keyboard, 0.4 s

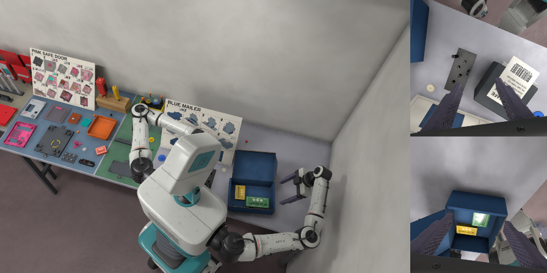R 409 1562 677, -50 87 4, -8 0 -100, 100. L -9 1567 813, 0 100 -8, -97 -2 -23, 66. Base. Camera 1696, 2 84 54, 100 -2 0

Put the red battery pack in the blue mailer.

L> a90 f5 w60 k1 q15 j1
